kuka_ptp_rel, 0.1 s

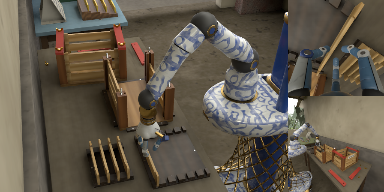R joints -19 43 -2 100 3 38 15, 517 144 877, 0 0 -100, 100 1 0, 35, tips 0 -26 147, 22 13 146, -22 13 146. Torso joints 580. Base. Camera 818 1202 1953, -21 -78 -59, -97 26 0

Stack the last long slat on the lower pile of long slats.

PTP_REL {A1 0.78, A2 1.34, A3 0.10, A4 0.36, A5 0.04, A6 -1.71, A7 -0.75}
GRIP(35.6)
